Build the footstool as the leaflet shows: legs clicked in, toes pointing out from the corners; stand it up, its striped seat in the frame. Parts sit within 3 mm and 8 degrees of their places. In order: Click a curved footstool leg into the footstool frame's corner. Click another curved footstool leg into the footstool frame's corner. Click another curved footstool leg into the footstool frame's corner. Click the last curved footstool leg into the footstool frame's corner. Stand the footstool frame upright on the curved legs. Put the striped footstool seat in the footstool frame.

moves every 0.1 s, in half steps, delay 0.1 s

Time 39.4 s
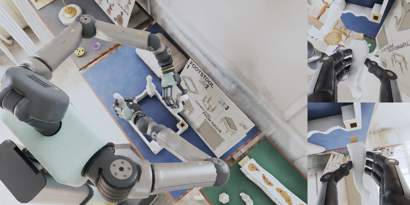C568 R436808372440547565423490437026t500479643i523524646m500522647r477518645e536745280 L508792360529548417583530547026t500522644i523476646m500478646r477479646e412725423

R498514498 L518582455512498466500
L507578476511498474500
L498558492
L496532498502498496500
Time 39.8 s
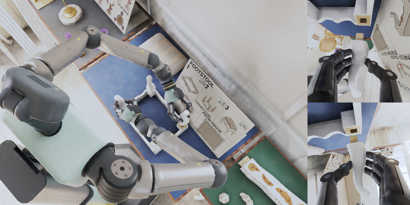C568 R436811372440546565423491437026t500479644i523524646m500522646r477518645e534748279 L512809352540547421588507548026t500522644i523476646m500478646r477479646e414736418

L496514500
hold
hold
hold
R498502498 L498500500
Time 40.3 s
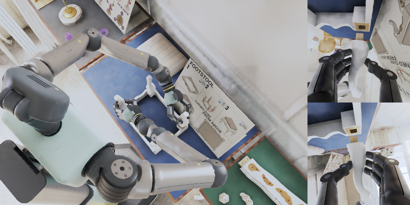C568 R436811372440546565423491437026t500479644i523524646m500522646r477518645e534748279 L512812352541547421587506549026t500522644i523476646m500478646r477479646e414739417

R498504498 L498504500
R498504496500498500500 L498508500
R496504496 L498510500502500500500
R498506496 L498510500
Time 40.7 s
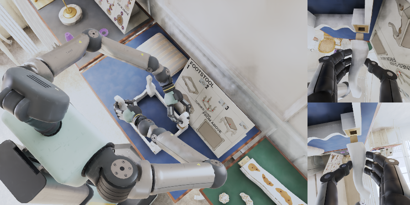C568 R436812371440546565424491436026t500479644i523524646m500522646r477518645e534749279 L512814352541547422587506549026t500522644i523476646m500478646r477479646e414739416

R498506498 L498508500
R498508498 L498508500
R498508500 L498508500
R498510500 L498508500
